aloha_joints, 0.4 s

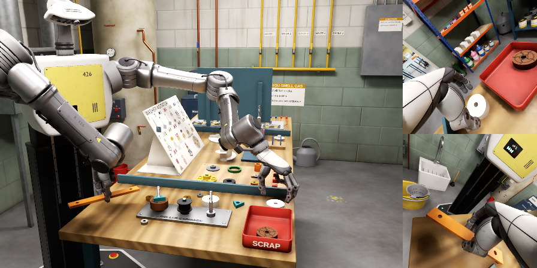R joints 101 38 -128 100 -31 55 48, 425 -79 854, 0 0 -100, -98 20 0, 23, tips 15 31 134, 26 69 135, 7 70 135, -11 47 60. L joints 66 57 -85 87 43 -55 83, 776 333 834, 0 0 -100, -95 -30 0, 67, tips 12 -9 134, 26 -93 135, 6 -93 136, -11 -43 71. Torso joints 690. Base. Camera 1366 -557 1324, -70 67 -26, 69 72 -1
[1.156, 0.989, -1.483, 1.520, 0.755, -0.958, 1.451, 0.65, 0.012, -0.009, 0.134, 0.026, -0.093, 0.135, 0.006, -0.093, 0.136, -0.011, -0.043, 0.071, 1.767, 0.657, -2.240, 1.748, -0.539, 0.968, 0.840, 0.22, 0.015, 0.031, 0.134, 0.026, 0.069, 0.135, 0.007, 0.070, 0.135, -0.011, 0.047, 0.060, 0.690, 0.000, 0.000, 0.000]

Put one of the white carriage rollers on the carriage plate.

[1.126, 0.956, -1.508, 1.471, 0.715, -0.914, 1.479, 0.43, 0.014, -0.022, 0.134, 0.026, -0.081, 0.135, 0.006, -0.081, 0.136, -0.011, -0.043, 0.072, 1.769, 0.659, -2.239, 1.750, -0.539, 0.968, 0.841, 0.08, 0.014, 0.051, 0.128, 0.025, 0.059, 0.132, 0.006, 0.060, 0.131, -0.011, 0.046, 0.061, 0.689, 0.000, 0.000, 0.000]
